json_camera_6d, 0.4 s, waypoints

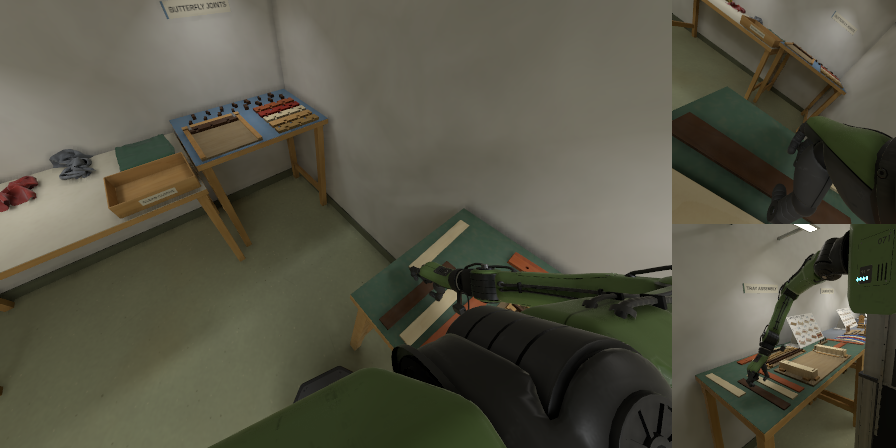R 283 205 730, 0 62 78, -60 -63 50, 30, tips 16 15 107, 16 78 107, 6 44 74, -10 40 66. Base. Head -23 52. Camera 742, 0 -62 -78
{"arm": {"position": [0.283, 0.205, 0.730], "rotation": [-0.801, 0.469, -0.373, -0.599, -0.629, 0.495], "gripper": 0.030, "thumb": [0.016, 0.015, 0.107], "index": [0.016, 0.078, 0.107], "middle": [0.006, 0.044, 0.074], "ring": [-0.010, 0.040, 0.066]}, "base": [0.000, 0.000, 0.000], "head": [-0.399, 0.899]}

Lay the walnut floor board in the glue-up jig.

{"arm": {"position": [0.283, 0.235, 0.767], "rotation": [-0.800, 0.469, -0.374, -0.600, -0.627, 0.497], "gripper": 0.031, "thumb": [0.016, 0.016, 0.108], "index": [0.016, 0.079, 0.108], "middle": [0.006, 0.044, 0.074], "ring": [-0.010, 0.040, 0.067]}, "base": [0.000, 0.000, 0.000], "head": [-0.399, 0.899]}
